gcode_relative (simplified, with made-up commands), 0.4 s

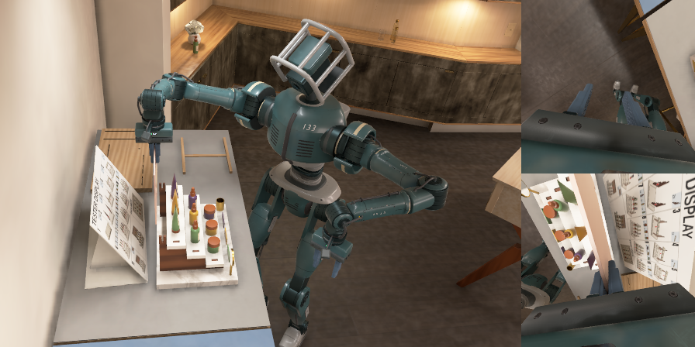R 525 -260 313, -1 0 -100, 71 -70 0, 4. L 419 342 148, 0 0 -100, 0 -100 0, 54. Base. Camera 1413 685 1188, -70 -43 -58, -58 81 10

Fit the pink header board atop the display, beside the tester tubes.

T1 G91 G1 X20.7 Y42.5 Z-10.8 A0.0 B0.0 C0.0 S0.0
